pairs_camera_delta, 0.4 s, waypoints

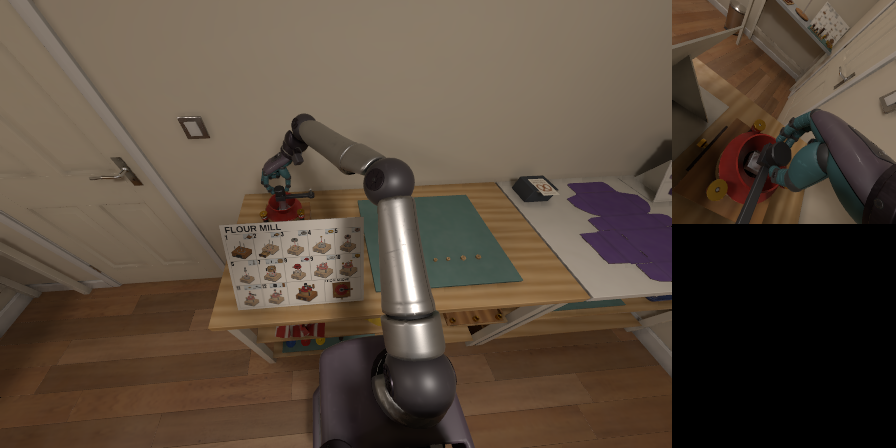R -202 -125 794, 0 65 76, -99 10 -8, 33, tips 15 22 125, 24 70 126, 6 70 126, -10 40 65, -22 39 59. Base. Camera 758, 0 -65 -76

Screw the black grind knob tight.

position x=+0 y=+0 z=-1 rotation rx=+0.1 ry=+20.4 rz=+24.1 grip=-19 thumb thumb_x=+1 thumb_y=+12 thumb_z=-2 index index_x=-1 index_y=-8 index_z=-1 middle middle_x=+0 middle_y=-8 middle_z=-2 ring ring_x=+0 ring_y=+0 ring_z=-2 little little_x=+1 little_y=+0 little_z=-2 | base forward=+0 left=+0 turn_left=+0.0
